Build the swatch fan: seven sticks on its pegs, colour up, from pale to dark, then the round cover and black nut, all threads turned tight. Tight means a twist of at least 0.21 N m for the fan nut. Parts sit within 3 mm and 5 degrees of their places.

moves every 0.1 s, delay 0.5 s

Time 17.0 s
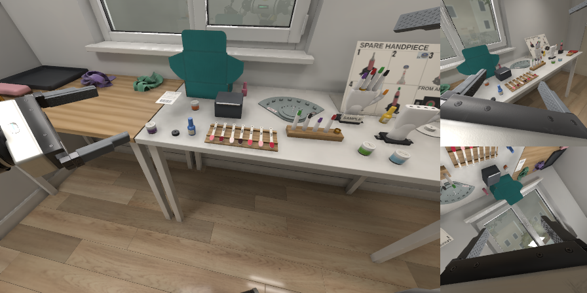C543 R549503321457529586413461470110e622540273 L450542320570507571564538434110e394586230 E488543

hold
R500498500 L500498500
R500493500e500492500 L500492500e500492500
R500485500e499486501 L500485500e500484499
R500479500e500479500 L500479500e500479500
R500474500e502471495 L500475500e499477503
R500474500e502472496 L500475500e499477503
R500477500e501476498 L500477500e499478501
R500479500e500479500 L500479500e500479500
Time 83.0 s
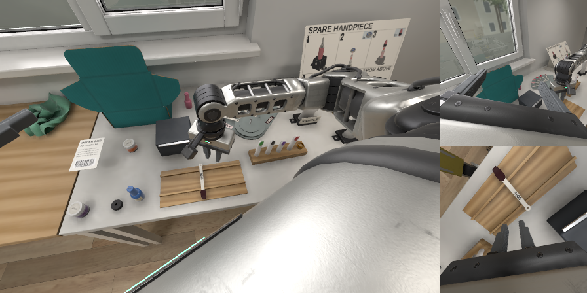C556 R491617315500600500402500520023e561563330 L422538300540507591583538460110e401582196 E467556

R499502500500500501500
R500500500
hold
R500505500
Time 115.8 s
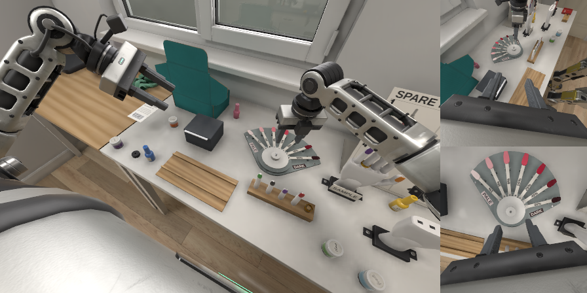C551 R553600340501599512600500498050e586556272 L466565342572569503484521403050e391563288 E526550

R528496455505502500500 L457542508502507523500
R528499455505503500500 L461544507503506520500
R528501454505503500500 L468547506503505516500
R528501454505502499500 L475550504502504511500
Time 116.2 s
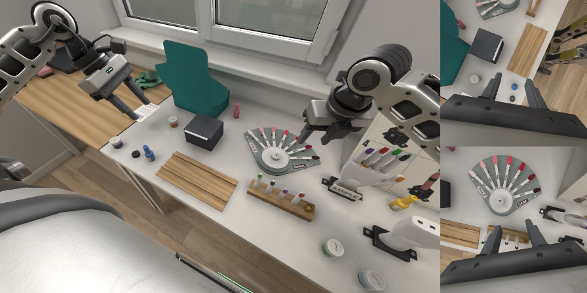C551 R564585323502597522600500494050e605555257 L440580346534594497468509406050e386551289 E526550

R527501456504502499500 L482551503502502506500
R526501458504502500500e513477435 L487551502
R522501465503501500500 L493544501e505516498
R516500474502501500500 L498535501e506517499
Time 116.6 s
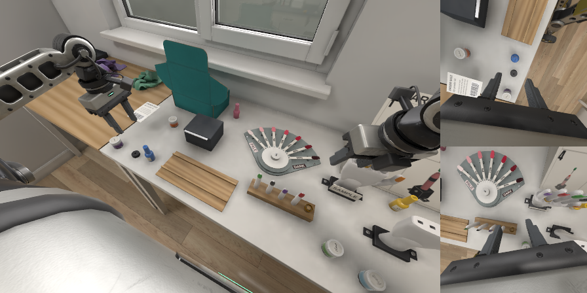C551 R574584306503595530600500490050e615556241 L425596349507600498458502409050e385549288 E526550

R509500485 L500521501
L501508501
hold
hold
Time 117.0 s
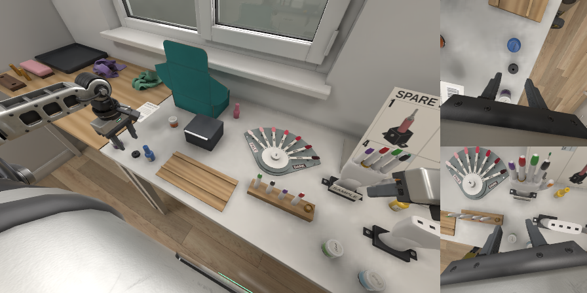C551 R586584287505593536599500487050e623550213 L418618350500600500456500410050e385552287 E526551

L500509500
L500518500
L500519500
L500514500
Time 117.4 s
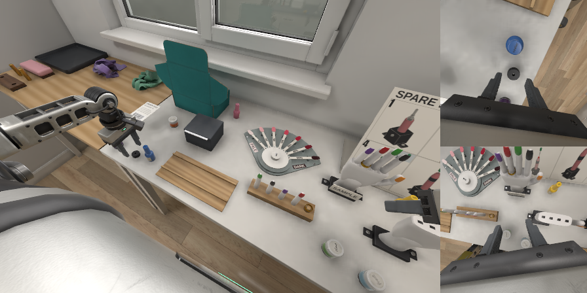C551 R589584282505593537599500487050e624544200 L418626350500600500456500410050e387557286 E526550

L500507500
hold
hold
L500500500500500500460
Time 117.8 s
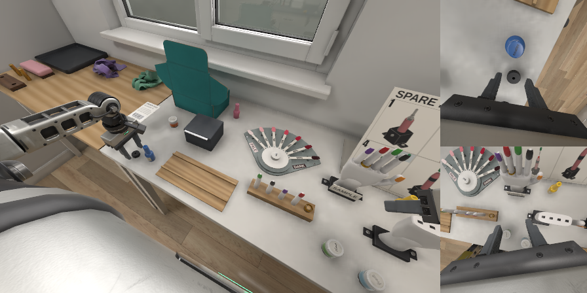C551 R589584282505593537599500487050e624544201 L418631350500600500456500410050e388560286 E526550

L500500500500500500460
L500500500500500500467
hold
hold
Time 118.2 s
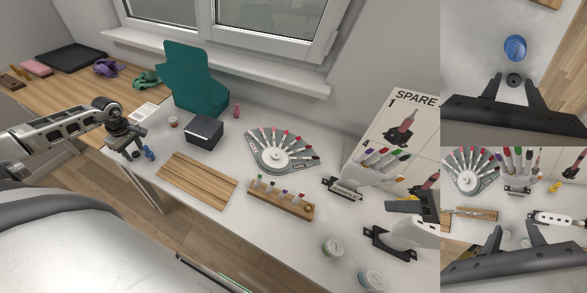C551 R589584282505593537599500487050e624544201 L418633350500600500456500410050e389561286 E526550

hold
L500486500
L500470500
L502456500500499500500e491478501
L506449499499497500500e493480502
L517450499499490500500
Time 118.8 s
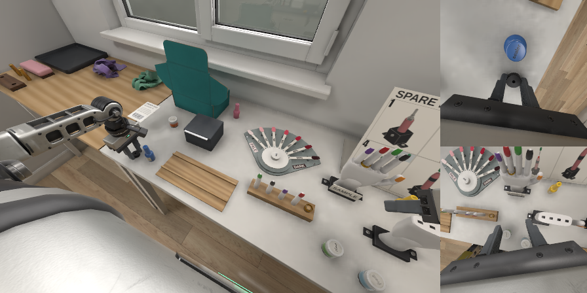C551 R589584282505593537599500487050e624544201 L418633350500600500456500410029e389561286 E526550

L529457499500483500500
L537471498500478500500
L541483498500474499500
L544491499500469499500e520524520
